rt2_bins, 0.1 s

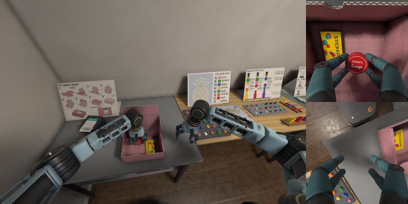R 416 -238 913, 0 9 -100, 38 92 9, 58, tips 19 -37 131, 19 37 131, -19 37 131, -19 -37 131. L 478 30 838, -1 0 -100, 4 100 0, 36, tips 19 25 130, 19 -26 131, -19 -27 131, -19 26 131. Base. Camera 138 -14 1445, 75 -11 -66, -15 -99 0

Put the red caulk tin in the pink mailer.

0 128 128 128 128 128 128 122 128 128 128 128 128 128 128 128 128 128 128 128 128 128 122 128 128 128 207 128 128 128 128 128 128 128 128 128 128 128 128 128 128 128
